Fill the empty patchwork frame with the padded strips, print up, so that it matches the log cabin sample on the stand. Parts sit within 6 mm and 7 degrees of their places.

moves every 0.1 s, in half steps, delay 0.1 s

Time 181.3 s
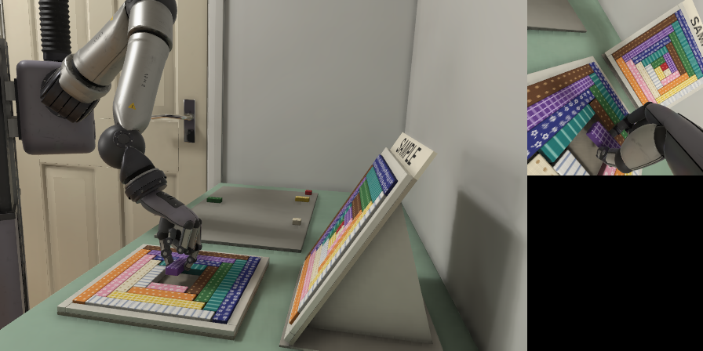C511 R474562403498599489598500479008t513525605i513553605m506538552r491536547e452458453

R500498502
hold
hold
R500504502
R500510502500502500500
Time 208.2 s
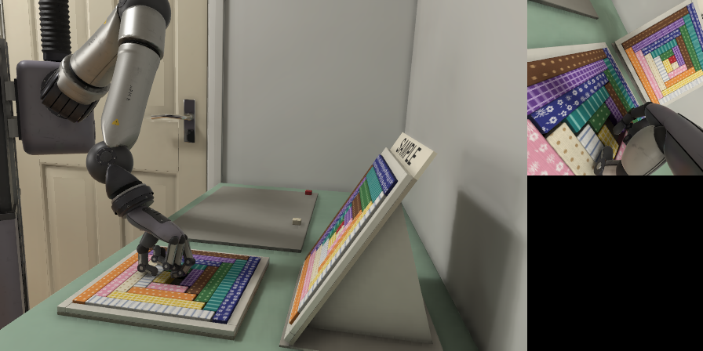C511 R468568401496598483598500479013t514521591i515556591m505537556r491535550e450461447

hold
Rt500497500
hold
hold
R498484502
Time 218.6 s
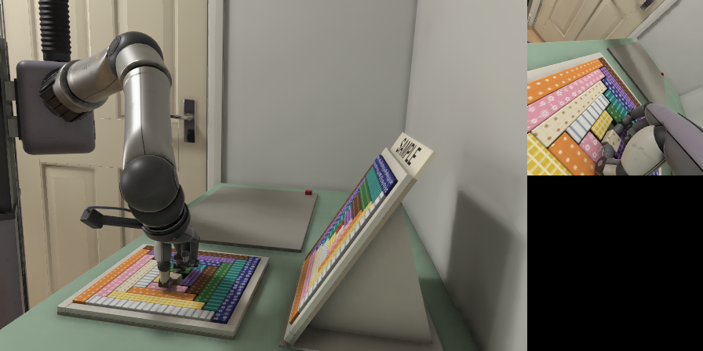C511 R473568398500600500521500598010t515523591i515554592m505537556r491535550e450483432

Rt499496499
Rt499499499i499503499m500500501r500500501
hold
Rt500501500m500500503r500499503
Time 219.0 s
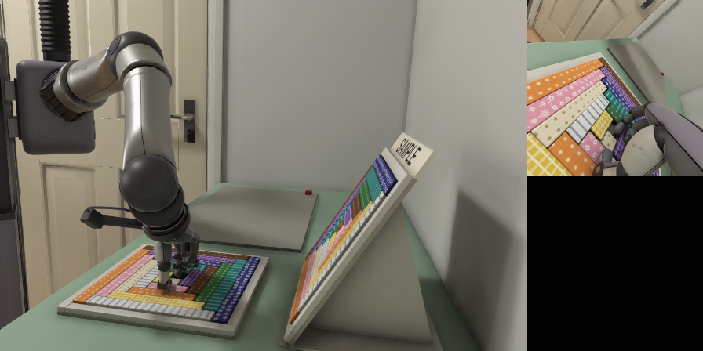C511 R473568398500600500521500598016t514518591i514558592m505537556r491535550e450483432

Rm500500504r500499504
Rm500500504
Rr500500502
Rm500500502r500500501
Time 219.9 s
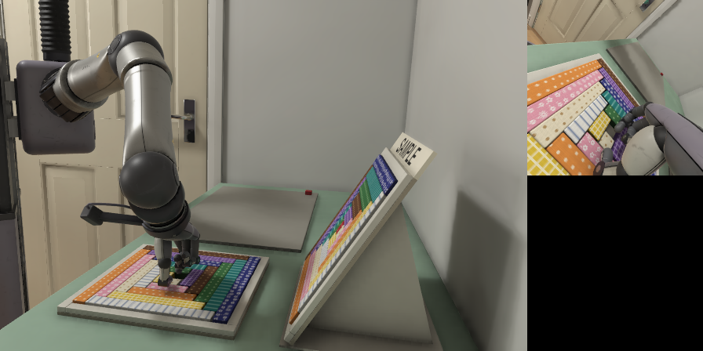C511 R473566398500600499522500598016t514519590i514559592m505536562r492534555e450483432

R534460582499500494500
R545472607499500490500
R552484624499500490500
R555494632498498488500
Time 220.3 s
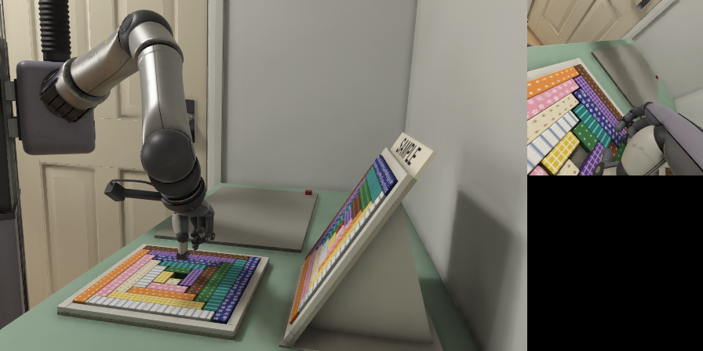C511 R478561408503600499522500598017t514519590i514560592m505536562r492534555e453473440

R555498634498498488500e511450567
R555498634498500488500e507454564
R555498634498500488500e502460560
R555498634498500488500
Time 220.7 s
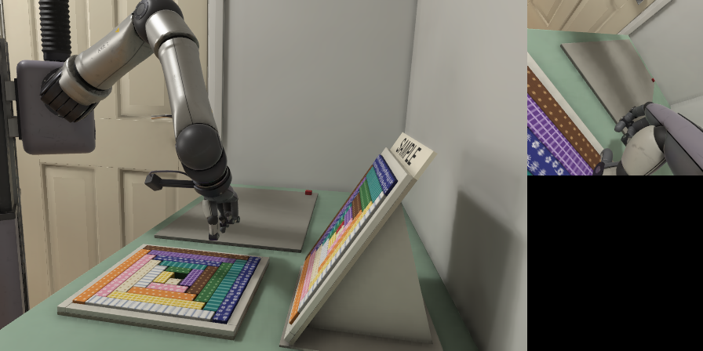C511 R489561432511599497521500598017t514519590i514560592m505536562r492534555e455464452

R555498634498500488500
R555498634498500488500
R553498634498500486500
R553498634498500486500e501484552
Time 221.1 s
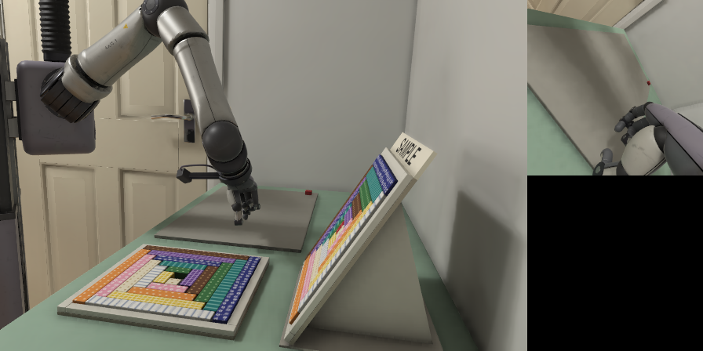C511 R497561451517599496521500598017t514519590i514560592m505536562r492534555e456459462

R555498634496500486500e503488552
R555498634496500488500e505494552
R555498634498500488500
R555498634498500488500
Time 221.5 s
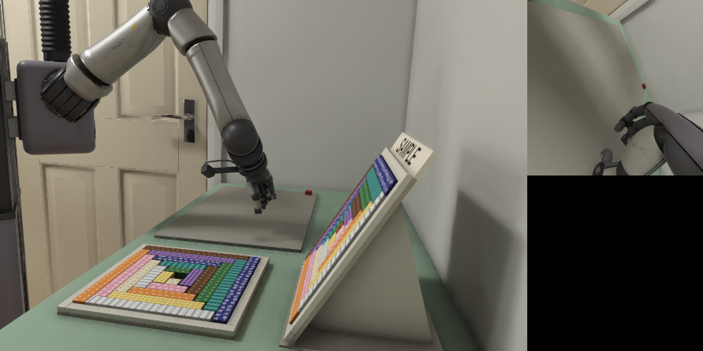C511 R507561473524597494521501598017t514519590i514560592m505536562r492534555e457457471

R555498634498500486500
R555498634498500486500
R553498634498500486500
R553498634498500486500
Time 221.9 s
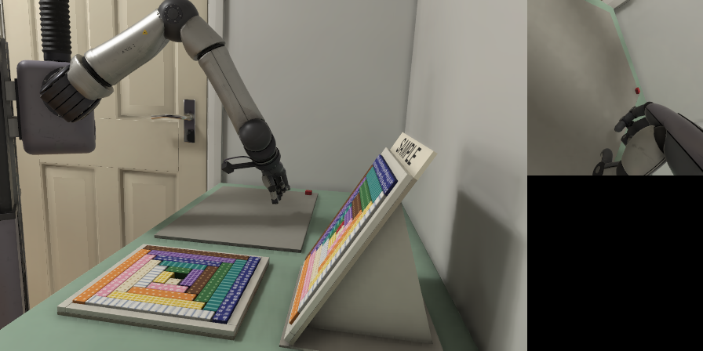C511 R518561497531595493521500598017t514519590i514560592m505536562r492534555e458459481

R555498634498500486500
R555498634498500488500
R555498634498500488500
R555498634498500486500
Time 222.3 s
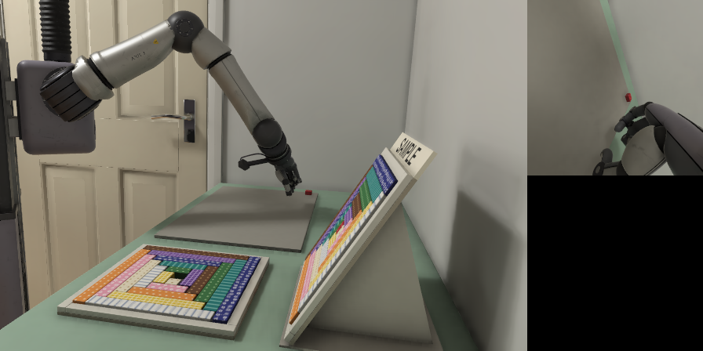C511 R528561518537592491521501598017t514519590i514560592m505536562r492534555e460463493

R555498632498500486500
R555498632498500486500
R552498626498500486500
R549498618498500488500
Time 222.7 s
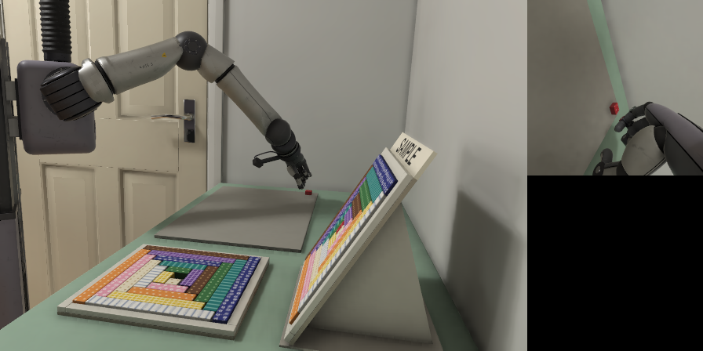C511 R537561540543590490522501598017t514519590i514560592m505536562r492534555e460472506

R540496599499500490500
R529496577499500492500
R519496550
hold
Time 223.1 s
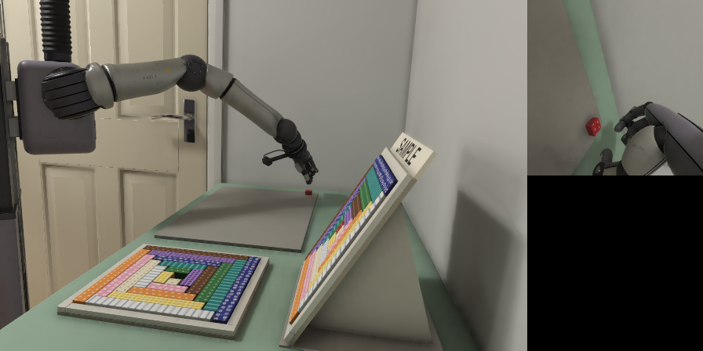C511 R544561555547587489522501598017t514519590i514560592m505536562r492534555e459484516

R504498512
hold
hold
R498498500
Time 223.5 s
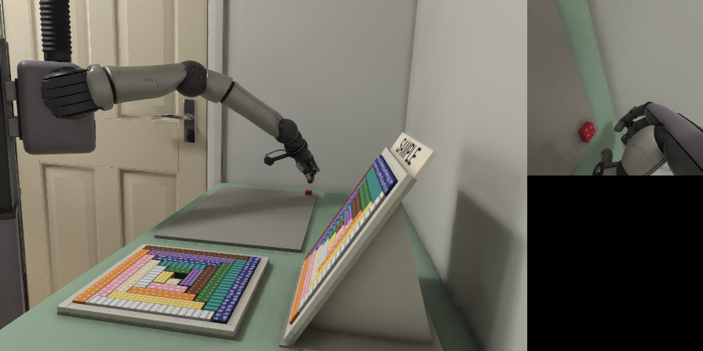C511 R545561557548587489522500598017t514519590i514560592m505536562r492534555e459488518

hold
hold
R496496499
R495496497
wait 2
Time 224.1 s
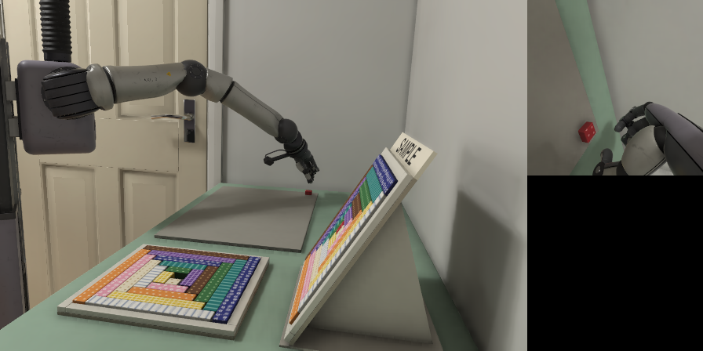C511 R545561557548587489522500598017t514519590i514560592m505536562r492534555e459487518

hold
hold
R490526503500502498500
R485552506500504498500
R484556504
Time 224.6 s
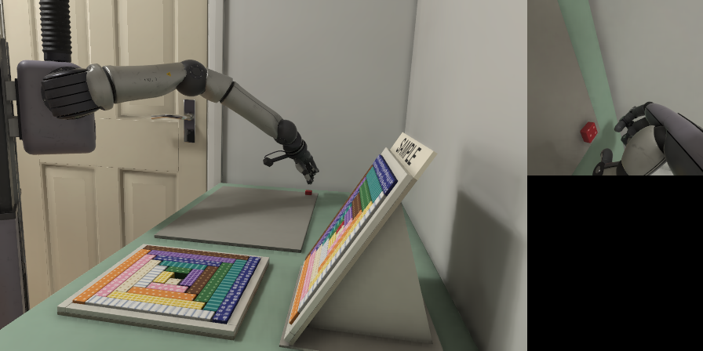C511 R545561557549587489522500598017t514519590i514560592m505536562r492534555e459487517

R490540503
R494520501
hold
hold
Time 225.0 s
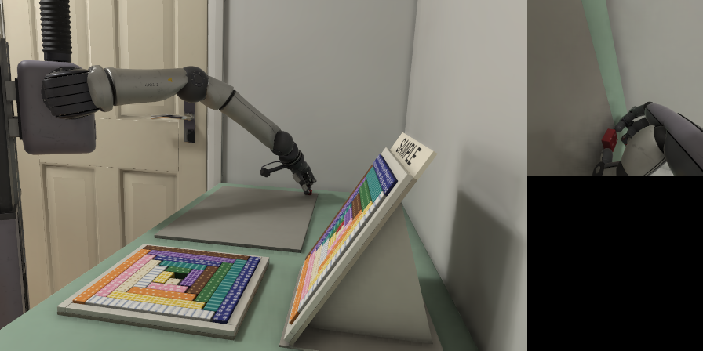C511 R543569558549587488523500597017t514519590i514560592m505536562r492534555e459491518

R498498500t501504500i501496500
Rt501505500i501495500
Ri500495500
Ri500495500
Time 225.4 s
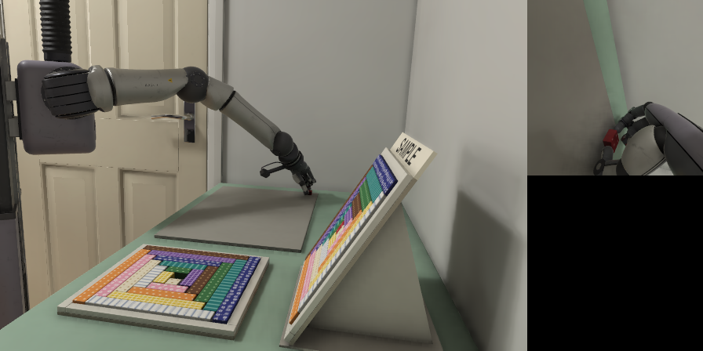C511 R543569558549587488523500597011t514522590i515556592m505536562r492534555e459491517

Ri500495500
Rt500502500i501495500
Rt499500499i500499499m500500499
Rt500501499i501498498m500500497r500500498
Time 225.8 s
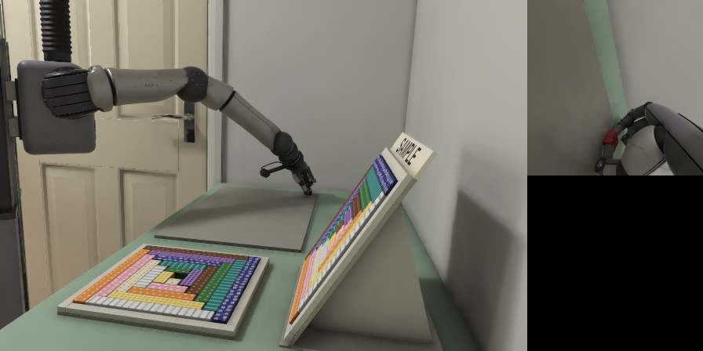C511 R543569558549587488523500597009t515523591i515552592m505536562r492534555e459491517

R498496500
R498482500t501504499i501496499m500500497r500500497
R495468495500502500500m500500497
R486458470502510500500r500500498e497434482
